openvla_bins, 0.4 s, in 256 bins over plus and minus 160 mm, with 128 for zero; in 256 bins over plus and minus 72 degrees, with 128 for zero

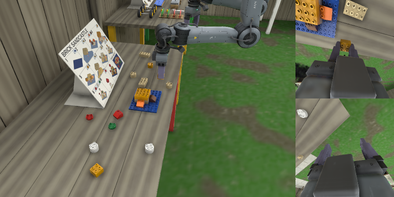R 262 -432 1342, 0 79 62, 67 -46 59, 94. L 67 -120 1091, 0 78 62, 15 -62 77, 31. Base. Camera 660, 0 -79 -62

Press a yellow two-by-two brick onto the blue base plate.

128 128 128 128 128 128 255 108 160 90 128 132 131 0 128 128 128
